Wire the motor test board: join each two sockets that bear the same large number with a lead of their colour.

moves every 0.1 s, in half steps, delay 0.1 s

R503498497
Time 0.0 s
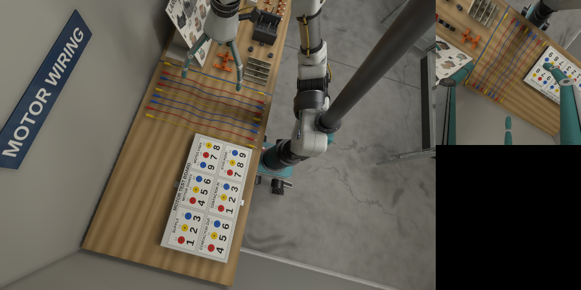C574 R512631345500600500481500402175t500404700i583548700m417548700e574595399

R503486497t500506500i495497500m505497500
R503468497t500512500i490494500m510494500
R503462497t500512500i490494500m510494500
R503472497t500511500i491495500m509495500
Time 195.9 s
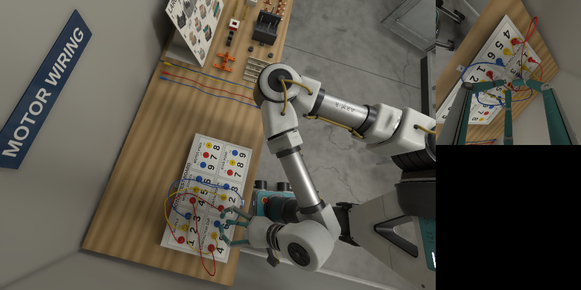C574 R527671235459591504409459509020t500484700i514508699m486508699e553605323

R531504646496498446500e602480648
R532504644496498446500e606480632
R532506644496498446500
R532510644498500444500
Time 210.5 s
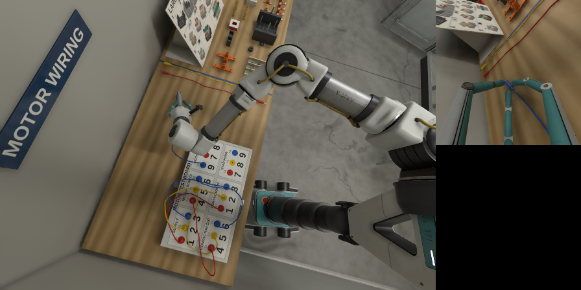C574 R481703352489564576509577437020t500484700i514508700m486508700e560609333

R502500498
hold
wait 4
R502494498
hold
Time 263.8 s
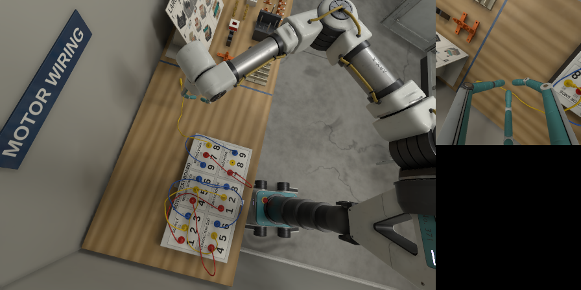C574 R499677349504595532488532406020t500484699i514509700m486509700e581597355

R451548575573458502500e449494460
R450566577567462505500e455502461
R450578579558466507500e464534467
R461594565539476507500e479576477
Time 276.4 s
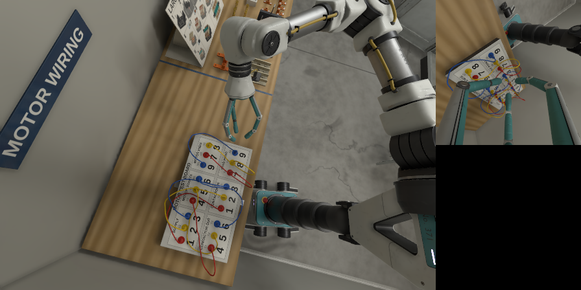C574 R535652299516580442520440423036t500476700i521512700m478513700e611593370

done
